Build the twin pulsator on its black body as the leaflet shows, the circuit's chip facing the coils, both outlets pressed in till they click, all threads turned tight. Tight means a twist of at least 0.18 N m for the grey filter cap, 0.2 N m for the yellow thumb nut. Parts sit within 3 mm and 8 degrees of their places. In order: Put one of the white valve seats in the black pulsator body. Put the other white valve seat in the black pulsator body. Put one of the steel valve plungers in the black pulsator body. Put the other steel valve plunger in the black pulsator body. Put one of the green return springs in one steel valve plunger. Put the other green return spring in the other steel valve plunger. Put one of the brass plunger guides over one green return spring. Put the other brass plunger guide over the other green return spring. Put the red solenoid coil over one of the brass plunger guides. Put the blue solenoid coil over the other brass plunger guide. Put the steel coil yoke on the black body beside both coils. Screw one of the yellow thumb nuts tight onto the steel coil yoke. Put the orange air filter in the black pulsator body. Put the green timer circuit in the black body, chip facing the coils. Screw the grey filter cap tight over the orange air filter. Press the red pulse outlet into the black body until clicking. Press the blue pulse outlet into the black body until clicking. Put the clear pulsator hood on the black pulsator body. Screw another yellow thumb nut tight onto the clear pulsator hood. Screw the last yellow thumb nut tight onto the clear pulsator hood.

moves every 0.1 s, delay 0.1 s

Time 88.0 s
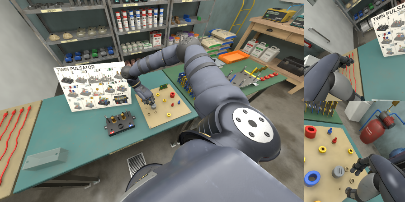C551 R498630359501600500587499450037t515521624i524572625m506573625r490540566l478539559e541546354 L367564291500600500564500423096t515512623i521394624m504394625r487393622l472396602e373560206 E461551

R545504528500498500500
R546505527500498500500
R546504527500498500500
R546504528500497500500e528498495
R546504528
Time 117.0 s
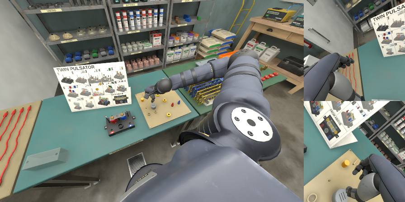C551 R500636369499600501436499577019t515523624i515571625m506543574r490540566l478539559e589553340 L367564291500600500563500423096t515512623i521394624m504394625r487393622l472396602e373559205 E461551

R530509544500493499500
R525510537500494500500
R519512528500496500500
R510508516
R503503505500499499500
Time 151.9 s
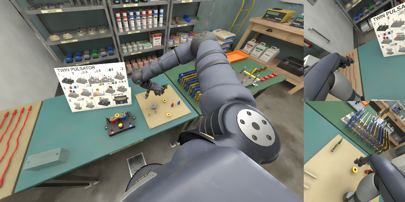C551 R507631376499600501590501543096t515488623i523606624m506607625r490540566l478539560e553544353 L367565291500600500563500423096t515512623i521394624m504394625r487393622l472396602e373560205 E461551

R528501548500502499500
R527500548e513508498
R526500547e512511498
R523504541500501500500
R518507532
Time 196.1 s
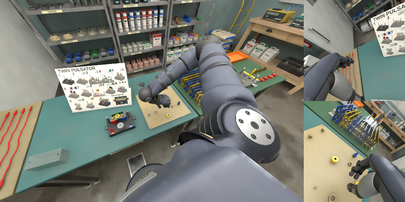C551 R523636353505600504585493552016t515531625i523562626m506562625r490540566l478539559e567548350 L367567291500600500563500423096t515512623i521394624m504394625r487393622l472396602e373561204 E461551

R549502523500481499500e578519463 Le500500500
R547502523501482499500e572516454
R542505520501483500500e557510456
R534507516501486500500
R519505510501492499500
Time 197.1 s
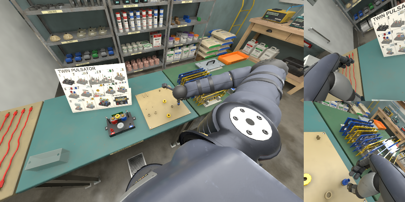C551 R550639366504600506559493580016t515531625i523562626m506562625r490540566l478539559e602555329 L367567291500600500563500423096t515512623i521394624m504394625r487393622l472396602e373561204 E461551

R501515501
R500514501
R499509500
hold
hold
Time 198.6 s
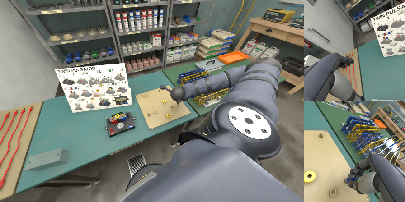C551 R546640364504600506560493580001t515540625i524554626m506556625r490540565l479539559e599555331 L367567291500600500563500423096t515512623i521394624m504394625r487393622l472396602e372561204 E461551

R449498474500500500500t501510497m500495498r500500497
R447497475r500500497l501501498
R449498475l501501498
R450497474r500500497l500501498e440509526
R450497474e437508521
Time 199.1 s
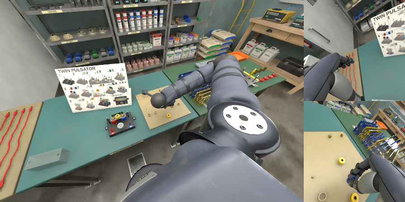C551 R517638349504600506559492580000t514541625i524554626m506556625r490540561l479540555e569561349 L367567291500600500563500423096t515512623i521394624m504394625r487393622l472396602e373561204 E461551

R449497474499500500500r500501497l500500498e431502516
R449498474e426492511
R449498475r500501498l500501498e424485505
R449497474e426482498
R449497474e429482491
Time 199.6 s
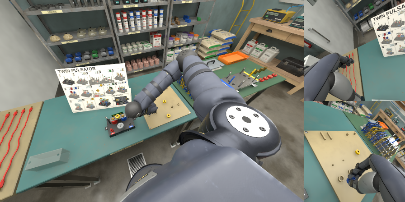C551 R490637335505600506560493580000t514541625i524554626m506556625r490541557l478541552e530557353 L367567291500600500563500423096t515512623i521394624m504394625r487393622l472396602e373561204 E461551

R449497474r499501499l500501499e434485485
R451498475e439488480
R459503479e452494480
R469509484r500502499e466505483
R484508491e485508492
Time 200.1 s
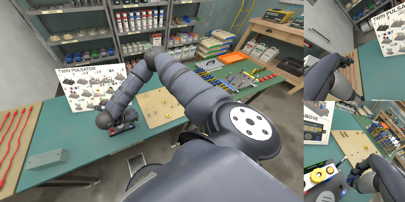C551 R467638323505600506560492580000t514541625i524554626m506556625r490542556l478542551e501552344 L367567291500600500564500423096t515512623i521394624m504394625r487393622l472396602e373561205 E461551

R495503498
hold
hold
R501502500500500501500
R501504500500500502500
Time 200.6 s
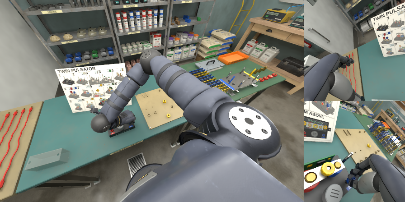C551 R466639323504600506560493580000t514541625i524554626m506556625r490543556l478542551e500554343 L367567291500600500563500423096t515512623i521394624m504394625r487393622l472396602e373561204 E461551

R501506500
R501508500
R500510500
R500512500
R500516499
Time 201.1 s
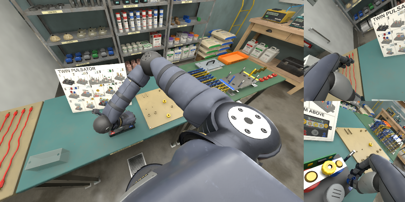C551 R465642324503600507560493580000t514542624i524553626m506556625r490543556l478542551e500556344 L367567291500600500563500423096t515512623i521394624m504394625r487393622l472396602e372561205 E461551

R500519499
Rt501506497i499495498m500496499r500500501
hold
R500507500t501510497i499494498m500496500
R500501500
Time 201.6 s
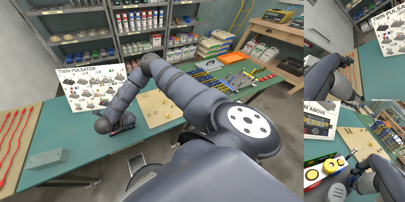C551 R465643324503600507560493580000t514540624i524554626m506556623r490543557l478542551e499557343 L367567291500600500563500423096t515512623i521394624m504394625r487393622l472396602e372561205 E461551

R500499500
R500498500
hold
hold
hold
hold
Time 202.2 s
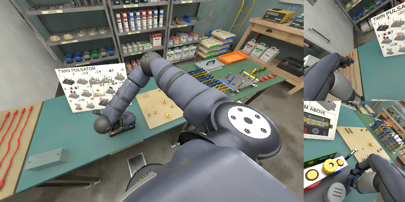C551 R466643323503600505560494580000t514541625i524553626m507556625r490543557l478542551e500556343 L367567291500600500563500423096t515512623i521394624m504394625r487393622l472396602e373561204 E461551

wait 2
Li501500500r500508501l500501501
Li502500500m501500500r500538496l502520507
Li502500500m502500500r502563471l505552498
Lr502554450l507563471
Lr502527451l505542452
Lr501505472
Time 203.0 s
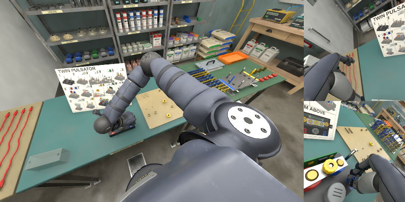C551 R466643323503600505560494580000t514541625i524553626m507556625r490543557l478542551e500556343 L367567291500600500563500423096t515512623i523394624m506394625r489459584l478457589e373561204 E461551

Ll500500484
Ll501500498
Rt501507498i499497499m500497499 Lt500492501i501511501m500508500r500500499l501499497
Rt501498499i500504500m500503500r500498503l500500502 Lt500488501i501515501m500512500
Rt501488500i501512500m500510500r500496505l501497505 Lt500488501i500513500m500512500
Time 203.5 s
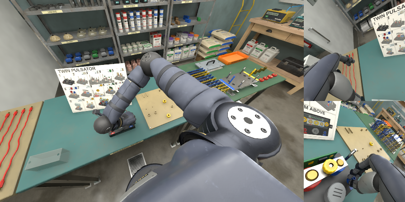C551 R466643323503600505560494580000t514541625i524553626m507556625r490543557l478542551e500556343 L367567291500600500563500423093t515508624i524401626m506398625r490460567l479461561e373561204 E461551

Rt500485500i501513500m500511500r500499504l501497507 Lt500495500i500504500m500505500
Rt500487500i499513500m500510500r500500503 Lt500495500i500501500m500505500
Ri499506500m500504500r500500502l500500504 Lt500494500i500503500m500502500r500500499
Rr500500502l500500502 Lt500482500i499510500m500508499r500500498l500500498
Rr500500502 Lt500495500i500503500m500503500r500499500l500501500
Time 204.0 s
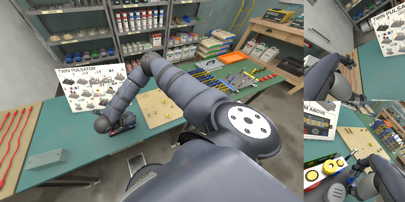C551 R466643323503600506560494580028t515526624i524569626m507569625r490540563l479539559e500556343 L367567291500600500563500423071t515496624i524411625m506409625r490460566l479461559e373561204 E461551

R501492500500499500500r500500502 L501506497500501500500t500503500i500497500m500501500r500500501l500500501
R502479501500496500500r500500502 L502518493500504500500t500509500l500500501
R510475508500489500500 L503529489500507500500
R524483519499480500500r500500501 L503535485500509500500
R535494529499474500500 L504538484500509500500
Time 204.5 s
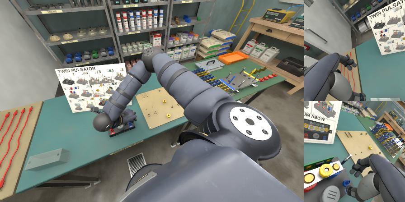C551 R469635325502600506550494586028t515525624i524568626m507568625r490541565l478539559e508548347 L368576288500600500558500418070t515496625i524410625m506411625r490460566l479461560e374566195 E461551

R541502534499473500500 L505539485500509500500
R543506535499474500500e574495516 L504540486500510500500
R543506534499474500500e592508511 L503540485500510500500
R543507534499474500500e605514500 L503540484500509500500
R543507534499473500500e609517484 L504539485500509500500
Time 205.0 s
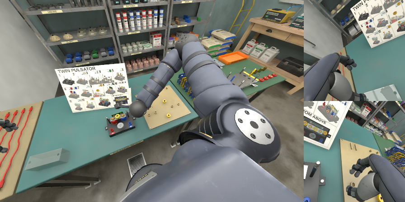C551 R490637343500600503503497600028t515525624i524568626m507568625r490540566l479539559e551547354 L370597280500600500542500409071t515496625i524410625m506411625r490460566l479461560e378571178 E461551

R543507535500472500500e608518469 L504540486500509500500
R543506536500471500500e597515455 L503541488500508500500
R543507536500471499500e582513448 L501542491500506500500
R542507536499471499500 L500543494
R539508534499473499500 L500540496
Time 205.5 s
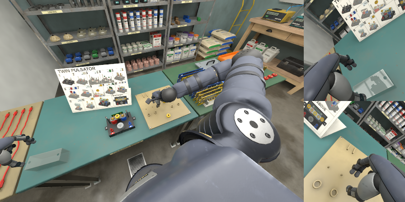C551 R512640362500600501452499588028t515525624i524568626m507568625r490540566l479539559e598553332 L371619274500600500530500404071t515496625i524410625m506411625r490460566l479461560e380573170 E461551

R533510529500477500500e522502477 L500535498
R522508520501483500500 L500525500
R509504509 L500512500
R501501502
hold
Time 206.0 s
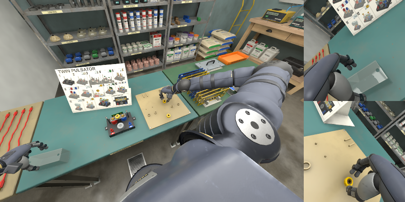C551 R524645372500600500429500570028t515525624i524569626m507568625r490540566l479539559e604555326 L371633273500600500530500404071t515496625i524410625m506411625r490460566l479461560e382576170 E461551

L500499500
hold
hold
R500500500 L500499501
hold
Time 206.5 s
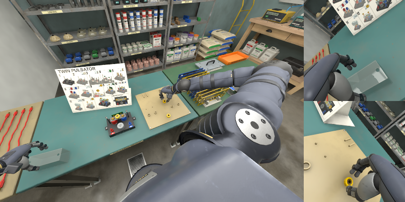C551 R524644372500600500429500570028t515525624i524568626m507568625r490540566l479539559e604555326 L371632273500600500530500404071t515496625i524410625m506411625r490460566l479461560e382576170 E461551

hold
hold
L500509500
L499517500500501499500
L499521500
L499519500
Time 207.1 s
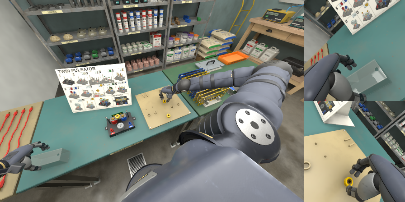C551 R524644372500600500429500570028t515525624i524569626m507568625r490540566l479539559e604555326 L371637273501600500529500404071t515496625i524410625m506411625r490460566l479461560e382578171 E461551

L500512500
hold
hold
hold
L500500500t500495500i500505500m500505500
hold
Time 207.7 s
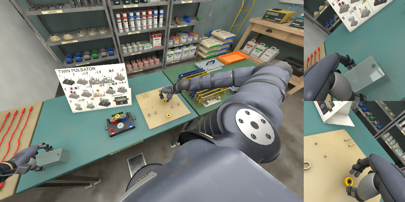C551 R524644372500600500429500570028t515525624i524569626m507568625r490540566l479539559e604555326 L371641273501600500529500404070t515496625i524410625m506411625r490460566l479461560e382579171 E461551

Li500505500m500505500
Lt500496500i500505500m500505500
Lt500496500i500505500m501505500
Lt500496500i500505500m501505500
Lt500501500i500505500m501500500
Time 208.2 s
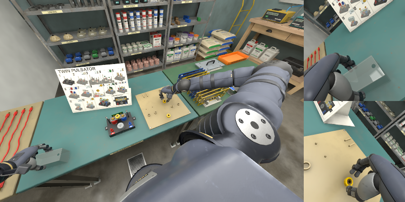C551 R524644372500600500429500570028t515525624i524569626m507568625r490540566l479539559e604555326 L371641273501600500529500404057t515490625i524419625m507419625r490460566l479461560e383579171 E461551

Lt500495500i500502500m500502500r500500499
Lt500489499i500503500m499504499r500500497l500500498
Lt501483499i499505500m499507499l501500497
L500492500t501485499r500500497
L501479500t501484498i499508499m500508498r500500497l501499497
L511469505501499500500t501485498i500509499m500509498r500500497
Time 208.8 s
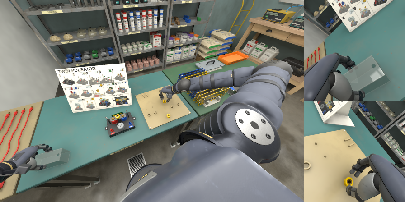C551 R524644372500600500429500570028t515525624i524569626m507568625r490540566l479539559e604555326 L371639273501600500529500404054t515488625i523419626m506419625r490460563l479461557e382578171 E461551

L528469512r500500497l500500498
L542474518500498500500r500500497l500500498
L548480521
L550484522500498500500m500508499r500499497l500499498
L550485522
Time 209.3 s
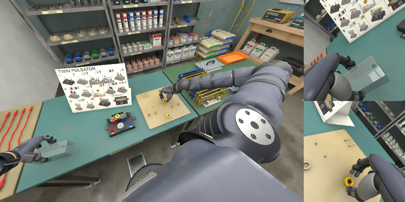C551 R524645372500600500429500570028t515525624i524569626m507568625r490540566l479539559e604555326 L389625281500600501531500405054t515489624i524420626m506420625r490460559l479460553e381583180 E461551

L549484524500498500500
L548484526r500499499l500499499e503517553
L546484529499499500500
L544484531499499500500
L543484534500498500500r499499499l500500499
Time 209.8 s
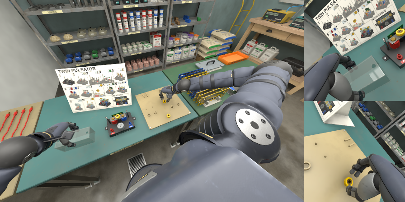C551 R524645372500600500429500570028t515525624i524569626m507568625r490540566l479539559e604555326 L415617296500600500534500406054t515489624i524420626m506420625r490459557l478458552e384593209 E461551

L541484536
L539484538500499500500
L537484540500498500500
L536484541e526490555
L536484541500498500500e522479551
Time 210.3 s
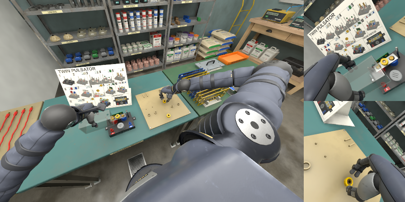C551 R524645372500600500429500570028t515525624i524569626m507568625r490540566l479539559e604555326 L434610314500600500537500407054t515489624i524420626m506420625r490458556l478458551e393594236 E461551

L531492535e518478540
L523507526501499500500e516491524
L513513516501499499500
L505508506
hold
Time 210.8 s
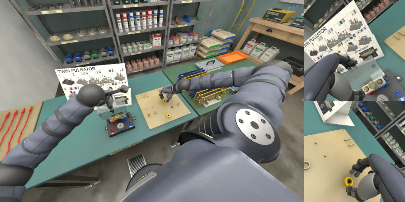C551 R524645372500600500429500570028t515525624i524569626m507568625r490540566l479539559e604555326 L448609331501600500540499408054t515489624i524420626m506420625r490458556l478458551e403588254 E461551

L500500499
hold
hold
hold
L499500499
hold
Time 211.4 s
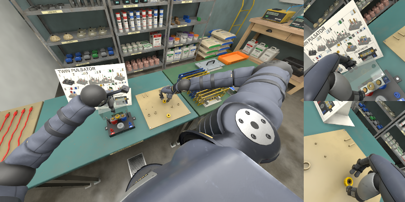C551 R524644372500600500429500570028t515525624i524568626m507568625r490540566l479539559e604555326 L448609331501600500540500408054t515489624i524420626m506420625r490458556l478458551e403588253 E461551

hold
hold
L500505500500500501500
L500511500501500502500
L500518500
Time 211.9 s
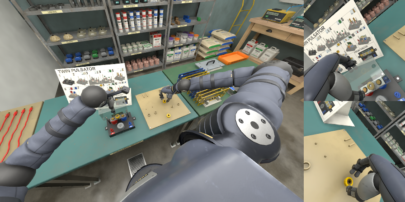C551 R524644372500600500429500570028t515525624i524569626m507568625r490540566l479539559e604555326 L448612331499600501540501408054t515489624i524420626m506420625r490458556l478458551e403589253 E461551

L500523500
L500525499
L499522499
L499517500
L500511500
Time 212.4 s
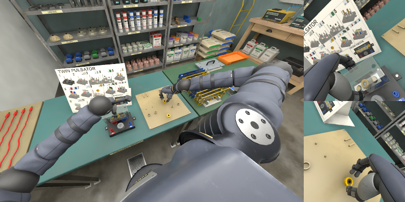C551 R524644372500600500429500570028t515525624i524569626m507568625r490540566l479539559e604555326 L448623331499600501540501408054t515489624i524420626m506420625r490458556l478458551e404594249 E461551

hold
L500501500
hold
hold
L500503500
L501506500500500501500
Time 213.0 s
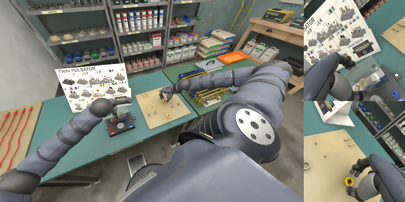C551 R524644372500600500429500570028t515525624i524569626m507568625r490540566l479539559e604555326 L448625331499600501540501408054t515489624i524420626m506420625r490458556l478458551e404595249 E461551

L501509500e500501499
L501510500e499501498
L500509499
L500509499
L500510500
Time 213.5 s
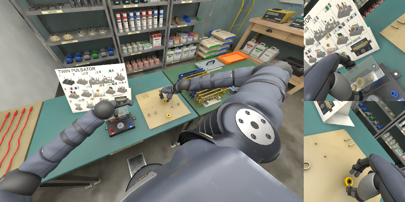C551 R524645372500600500429500570028t515525624i524569626m507568625r490540566l479539559e604555326 L448630331498600501540502408054t515489624i524420626m506420625r490458556l478458551e404597248 E461551

L500511500
L500507499
hold
hold
hold
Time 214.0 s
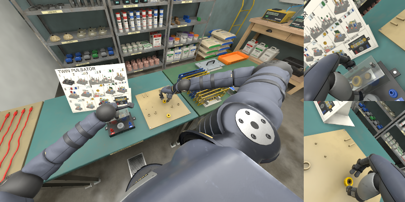C551 R524645372500600500429500570028t515525624i524569626m507568625r490540566l479539559e604555326 L448634331498600501540502408054t515489624i524420625m506420626r490458556l478458551e405598247 E461551

L500500500t500492499i499504499m500504499
Lt500501500i500501500m500501500
Lt500501500i500498500m500498500
Lt500502500i500497500m500497500
Lt500503500i500496500m500496500
Lt500507500i500492500m500492500r500501502l500501501
Lt500507500i500492500m500491500r500501506l501503503
Li500494500r500501505l501502505
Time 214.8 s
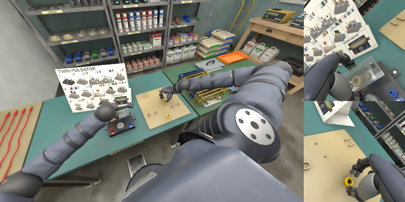C551 R524645372500600500429500570028t515525624i524569626m507568625r490540566l479539559e604555326 L448634331498600501540502408068t515495624i524412626m507413626r490459557l478459551e405598247 E461551

hold
Lr500500502
L500492500r500500502l500500502
L500480500
L491472495r500500502
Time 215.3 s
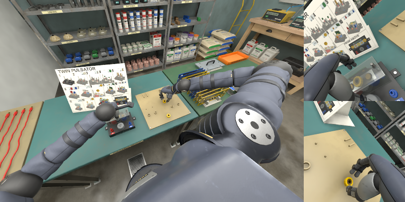C551 R524645372500600500429500570028t515525624i524569626m507568625r490540566l479539559e604555326 L448631331498600501540502408076t515499624i524409626m507408626r490459563l478461557e405598248 E461551

L476474485r500500502l501500502
L463480477r500500502e470489474
L456485474r500500502e468489467
L454488473t500499500l500500501e469490462
L455489473e472490459
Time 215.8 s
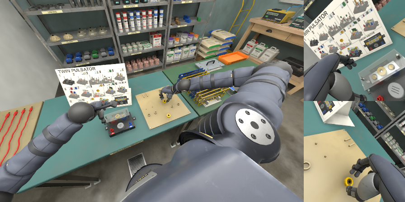C551 R524644372500600500429500570028t515525624i524569626m507568625r490540566l479539559e604555326 L429619320498600501540502408076t515499624i524409626m507408626r490459566l479461559e391591235 E461551

L455489473e475489458
L455489473e478487457
L455489472
L455488472
L455489473
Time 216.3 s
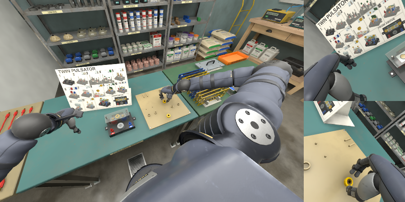C551 R524645372500600500429500570028t515525624i524569626m507568625r490540566l479539559e604555326 L405614305498600501540502408075t515498624i524409626m507408626r490459566l478461559e380584211 E461551

L455489473
L454489473
L454488473
L455488473
L455489473
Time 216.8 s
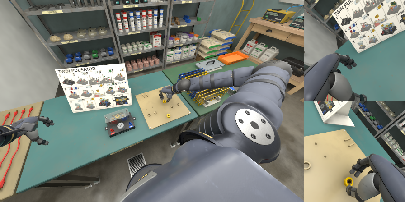C551 R524645372500600500429500570028t515525624i524568626m507568625r490540566l479539559e604555326 L381607290498600501540502408075t515498624i524409626m507408626r490459566l478461559e376576189 E461551

L458492475e500480468
L464497479e502486474
L476500486e502492484
L490501494e501497493
L498501498
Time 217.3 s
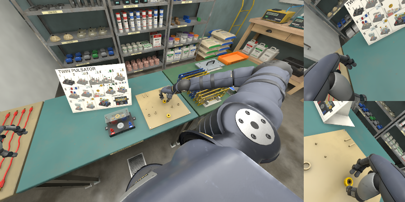C551 R524645372500600500429500570028t515525624i524569626m507568625r490540566l479539559e604555326 L366605281498600501540502408075t515498624i524409626m507408626r490459566l478461559e377569178 E461551

hold
hold
hold
R501505501t500498500i500502500m500502500
R503510502
R503513501m500502500
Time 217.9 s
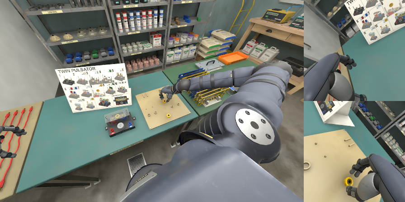C551 R524645373500600500429500570029t515525624i524569626m507569625r490540566l479539559e604555327 L366605280498600501540502408075t515498624i524409626m507408626r490459566l478461559e377569178 E461551

R501512500500500501500
R500507500
hold
R500500500
hold
Rt500504500i500495500m500496500
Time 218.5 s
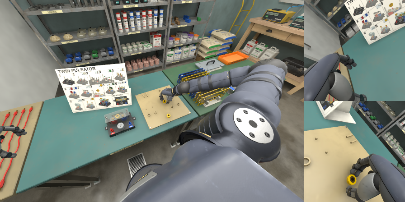C551 R525650373499600500429499570032t515523624i524570626m507571625r490540566l479539559e602555329 L366605280498600501540502408075t515498624i524409626m507408626r490459566l478461559e377569178 E461551

Rt500505500i500494500m500495500
Rt500505500i500494500m500495500
Rt500504500i500494500m500495500
Rt500504500i500494500m500495500
Rt500499500i500499500m500495500
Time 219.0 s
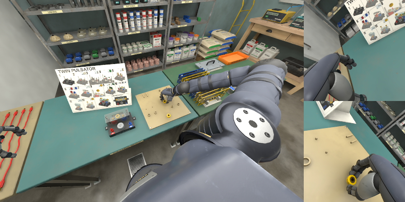C551 R525650373499600500429499570021t515527625i524563626m507564625r490540566l479539559e602555329 L366605280498600501540502408075t515498624i524409626m507408626r490459566l478461559e377569178 E461551

Rt501503499i499497499m500499499
Rt501510497i499495498m499498498r500500499l500500499
Rt501515496i499493498m499497498r500500497l501500497
Rm500496499
R499498500i499492498m500495499r500500497l501501497
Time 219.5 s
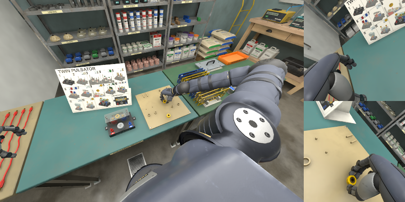C551 R525650373499600500429499570019t514529624i524563626m506563625r490540564l479539558e602555328 L366605280498600501540502408075t515498624i524409626m507408626r490459566l478461559e377569178 E461551

R498488499m500495498r500500497l501501497
R495477498
R481473494t502513497m500495498r500500497l500500498
R465476490i498492497l500500498
R454482488r500501497l500500498e478498523 Le500499500
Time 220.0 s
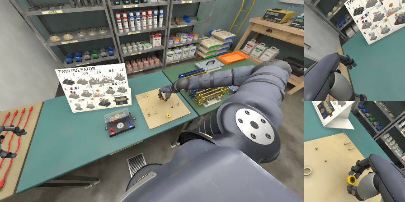C551 R517640371499600500429499570019t514529624i525562626m506563625r490540559l479540554e601554329 L366605280498600501540502408075t515498624i524409626m507408626r490459566l478461559e377569178 E461551

R450486487l500501498e472499526
R451489486e468501527
R451488486t502514496r499501499e464498528
R452488484e460499526
R452487483r499501499l500501499
